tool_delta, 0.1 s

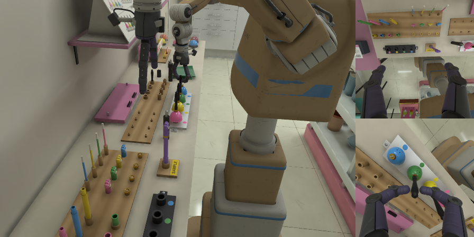R 29 548 1233, 0 100 0, 59 0 -81, 18, tips 0 -18 130, 0 17 131. L -60 268 639, 0 100 0, 10 0 99, 126, tips 0 75 146, 0 -74 147. Base. Camera 677, 2 52 85, 100 -3 0

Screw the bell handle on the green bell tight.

R500501500500500446499t500500500i500500500 B500500500
